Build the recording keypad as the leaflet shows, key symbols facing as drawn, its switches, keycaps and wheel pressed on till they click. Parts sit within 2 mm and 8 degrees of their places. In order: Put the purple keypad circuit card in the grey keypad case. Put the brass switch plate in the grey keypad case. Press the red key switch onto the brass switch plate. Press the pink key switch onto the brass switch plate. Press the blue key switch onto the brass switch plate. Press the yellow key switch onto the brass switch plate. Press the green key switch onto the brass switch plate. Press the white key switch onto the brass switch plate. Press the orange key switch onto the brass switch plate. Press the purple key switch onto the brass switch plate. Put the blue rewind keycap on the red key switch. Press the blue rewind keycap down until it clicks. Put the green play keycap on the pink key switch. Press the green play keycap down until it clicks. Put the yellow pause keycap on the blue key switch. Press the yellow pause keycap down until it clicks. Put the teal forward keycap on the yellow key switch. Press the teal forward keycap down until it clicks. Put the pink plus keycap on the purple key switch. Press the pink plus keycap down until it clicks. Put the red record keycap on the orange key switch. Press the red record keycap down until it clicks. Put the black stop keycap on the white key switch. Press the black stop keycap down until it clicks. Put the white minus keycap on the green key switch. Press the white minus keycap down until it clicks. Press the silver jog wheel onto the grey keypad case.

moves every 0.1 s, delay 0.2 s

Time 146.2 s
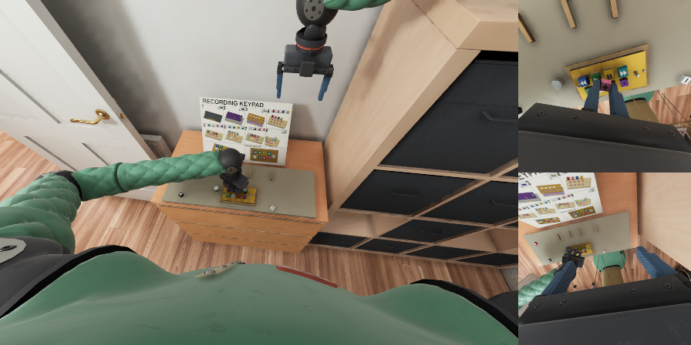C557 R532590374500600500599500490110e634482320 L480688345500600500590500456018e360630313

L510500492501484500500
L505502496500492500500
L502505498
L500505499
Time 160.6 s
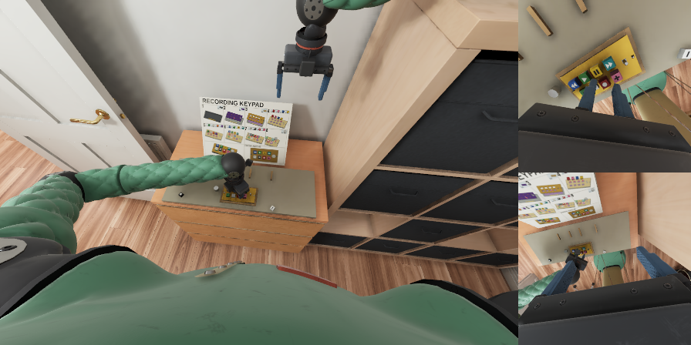C557 R532590374500600500599500490110e634481320 L480689343500600500563500423016e358627314

hold
hold
L500499499
L500501499
L501504499
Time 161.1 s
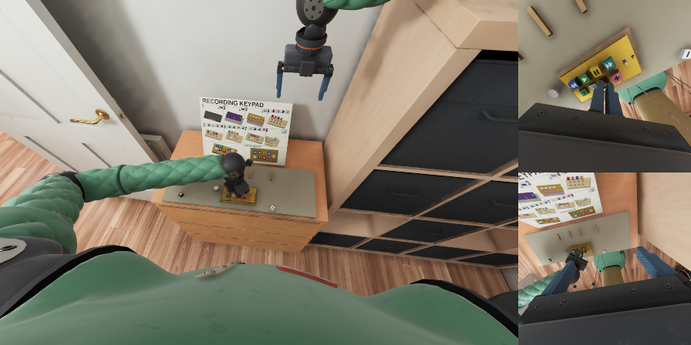C557 R532590374500600500599500490110e634481320 L480689343500600500563500423005e358627314

L501507499
L501508499
hold
hold
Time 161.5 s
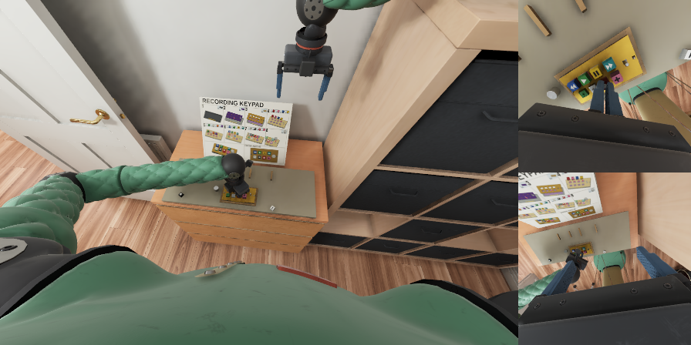C557 R532590374500600500599500490110e634481320 L480690343500600500563500423005e358627314

hold
L500500499
L500493499
L501489499
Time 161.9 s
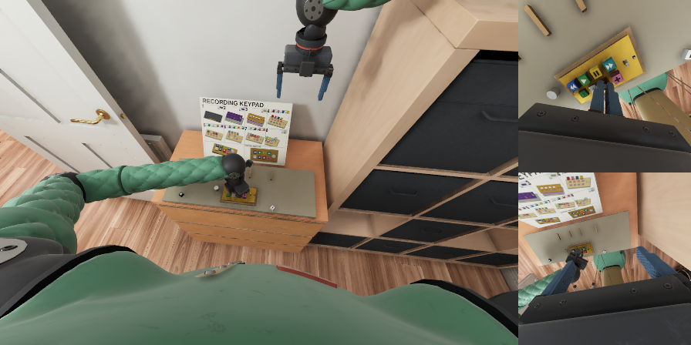C557 R532590374500600500599500490110e634482321 L480690344500600500563500423005e358627314

L500488498500500500526
L492492498500502500500
L482495499500504501500
L465497501499508502500
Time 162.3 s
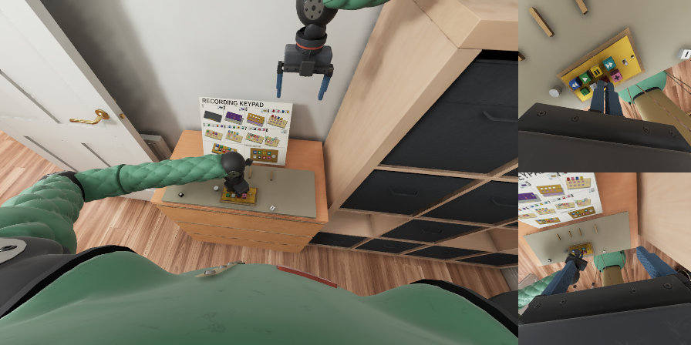C557 R532590374500600500599500490110e634481320 L480687343500600500563500422006e357626314

L450497502498512503500
L442497503498513503500
L442498502498513503500
L442499502499514503500e467463480
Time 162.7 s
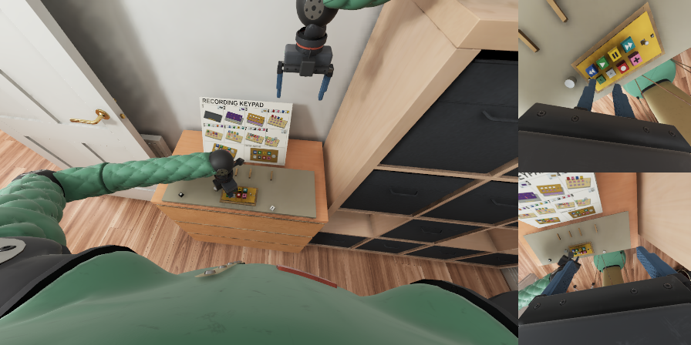C557 R532590374500600500599500490110e634481320 L461686344496600498550500414031e344614308

L442499502499514504500
L443500502499514504500
L443501503499513504500
L447503503499512504500
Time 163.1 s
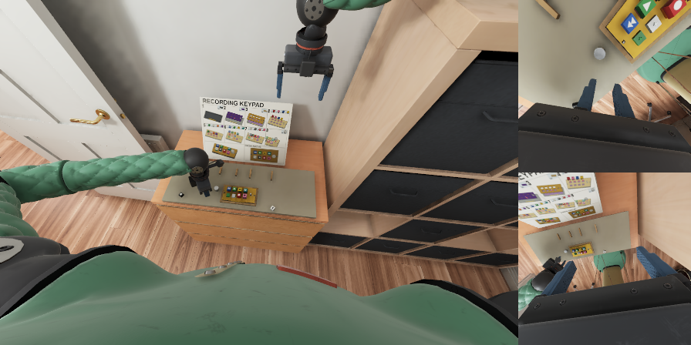C557 R533590374500600500599500490110e635482320 L440687346492600497535500406031e330599298

L452505502499511503500
L467506501499508502500
L479507500500505502500
L491508500
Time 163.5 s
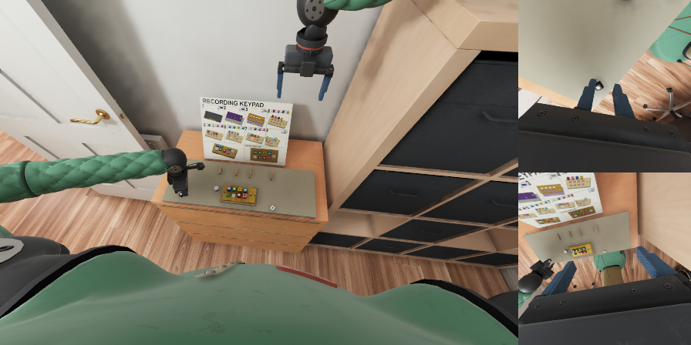C557 R533590374500600500599500490110e635482321 L419689347488599498518500402031e323589289

L498507499
L501505499
L501503498500500500500
hold
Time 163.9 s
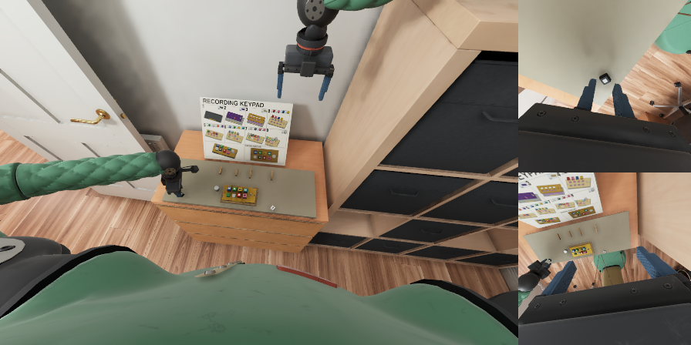C557 R533590374500600500599500490110e635482320 L415692347486599498515500401031e323590289

hold
hold
hold
hold
L498503499
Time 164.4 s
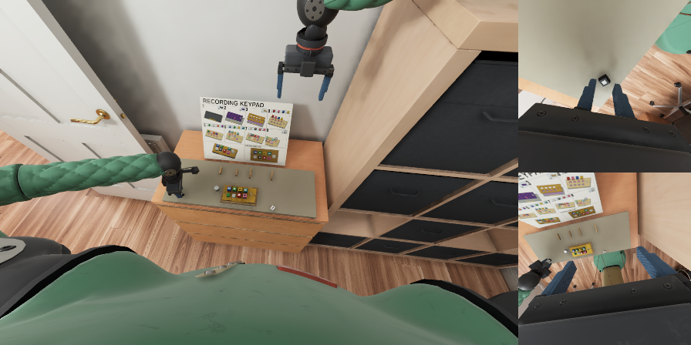C557 R533590374500600500599500490110e635482320 L415693347486599498515500401031e323590289

L495507499
L495510499
L498510499
L501507499
L501503499500500500495
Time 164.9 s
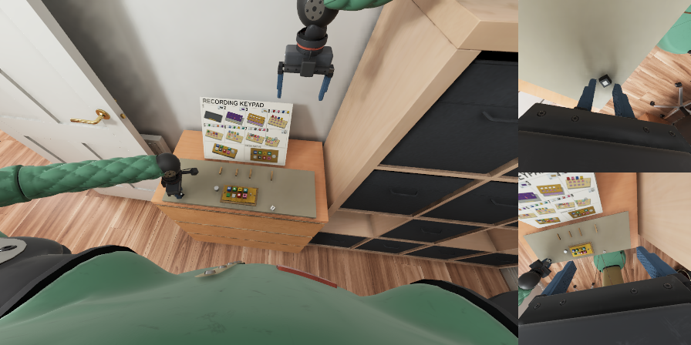C557 R533590374500600500599500490110e635482320 L413697347486599498516500401031e323591288

L501501499
hold
hold
L501498499500500500496
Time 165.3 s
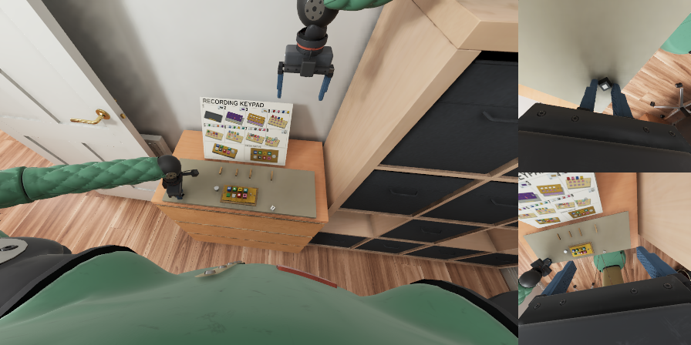C557 R533590374500600500599500490110e635482320 L413699347486599498516500401026e323592288

hold
L500497499
L500492499
L502486499
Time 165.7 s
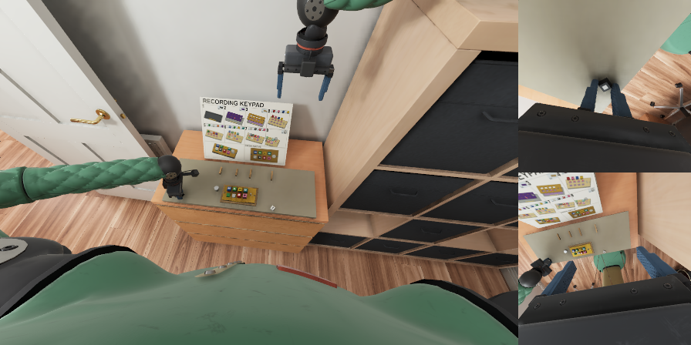C557 R533590374500600500599500490110e635482320 L413698347486599498516500401024e323592288

L510479498501497500500
L522476497500494501500e506504513
L541478497500490501500e516516525
L558482496500487500500
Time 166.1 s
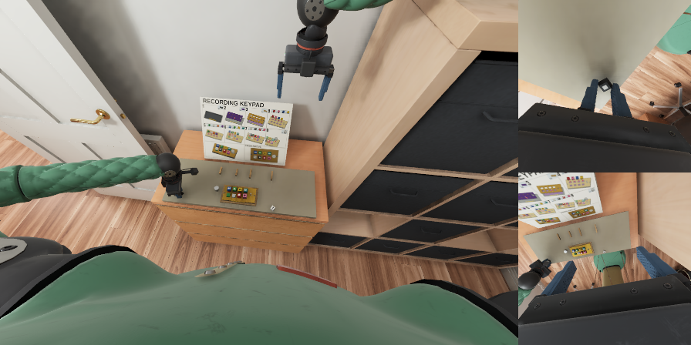C557 R533590374500600500599500490110e635482320 L416693347487599498518500402024e323591289

L566489495500485500500
L567494495500485500500
L568498494500484500500
L567499495500484500500
